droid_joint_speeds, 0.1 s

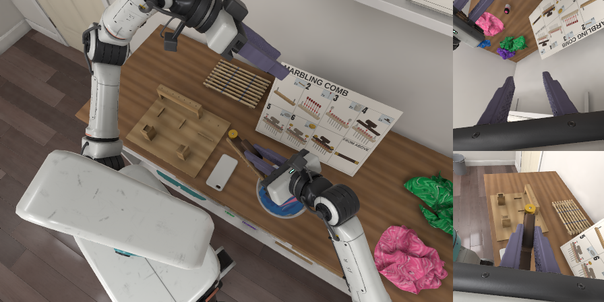R joints 102 48 -68 114 -54 61 -16, 374 1 356, 4 82 -58, 100 -5 0, 19. L joints 132 32 -68 79 -71 88 39, 466 61 567, 55 -54 -63, 51 82 -26, 52. Torso joints 297. Base. Camera 145 -154 993, 26 29 -92, 75 -66 0

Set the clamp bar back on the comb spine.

[0.22, -0.70, -0.24, -0.07, -0.22, -0.36, 0.32, 1.00, 0.00, -0.01, 0.00, -0.02, 0.00, 0.00, -0.01, 0.59, 0.002, 0.000, 0.000, 0.00]
